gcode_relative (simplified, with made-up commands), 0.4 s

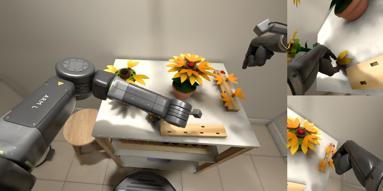R 490 -321 1048, 0 0 -100, 100 -7 0, 0, tips 21 44 80, 17 48 125, 6 43 74, -10 40 66, -22 39 60. L 391 -7 825, -8 30 -95, -98 -22 1, 13, tips 15 -27 124, 15 -67 125, 7 -44 74, -10 -40 66, -21 -39 59. Base. Head 5 49. Camera 95 4 1359, 61 5 -79, 8 -100 -1

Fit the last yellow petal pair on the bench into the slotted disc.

T2 G91 G1 X0.6 Y0.1 Z-1.2 A0.0 B0.0 C0.0 S3.0
T2 M100 (thumb) -0.2 -4.7 0.0
T2 M100 (index) 0.6 9.0 0.1
